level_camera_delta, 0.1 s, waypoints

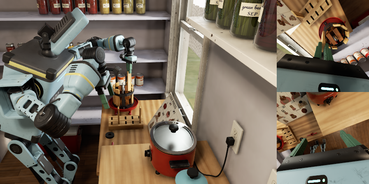R -125 514 924, 26 97 -2, -7 0 -100, 110. L -59 650 1583, 0 100 -3, -69 2 73, 9. Base. Camera 1004, 0 46 89, 100 -1 0

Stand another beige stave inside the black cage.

R500499501500500500500 L498511508500503500491 B500500500
